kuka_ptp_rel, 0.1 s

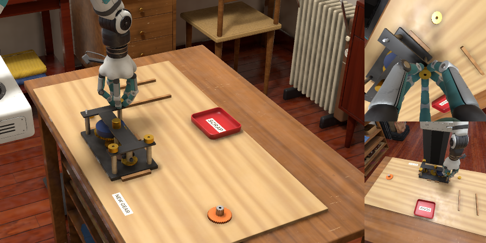R joints -24 35 118 0 28 34, 478 187 867, 0 0 -100, 98 -18 0, 18, tips 0 -18 146, 18 -5 146, 10 14 146, -10 13 146, -17 -5 146. Torso joints 724. Base. Camera -70 -1248 1748, 40 75 -53, 89 -46 1

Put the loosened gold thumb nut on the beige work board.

PTP_REL {A1 0.01, A2 0.00, A3 0.00, A4 0.03, A5 -0.02, A6 -11.10}
GRIP(3.9)
